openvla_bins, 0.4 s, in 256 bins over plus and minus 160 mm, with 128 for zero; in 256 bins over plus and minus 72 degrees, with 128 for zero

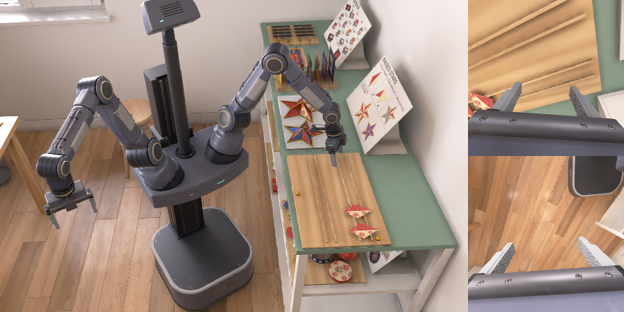R -502 192 1374, 3 73 68, 86 -37 36, 110. L 434 4 1816, 24 77 59, 44 -63 64, 82. Base. Camera 1355, -3 -73 -68

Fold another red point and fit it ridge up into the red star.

128 128 128 128 128 128 255 145 189 61 124 118 103 191 128 128 128
